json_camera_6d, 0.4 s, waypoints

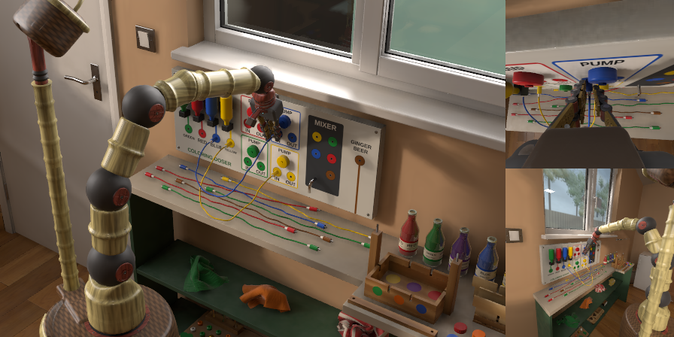R 67 -108 2357, 16 54 83, 83 38 -41, 15. Base. Camera 1346, 0 -87 -50
{"arm": {"position": [0.067, -0.108, 2.357], "rotation": [0.532, -0.755, 0.383, 0.831, 0.379, -0.408], "gripper": 0.015}, "base": [0.000, 0.000, 0.000]}

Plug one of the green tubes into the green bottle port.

{"arm": {"position": [0.062, -0.110, 2.348], "rotation": [0.532, -0.757, 0.380, 0.830, 0.378, -0.409], "gripper": 0.019}, "base": [0.000, 0.000, 0.000]}
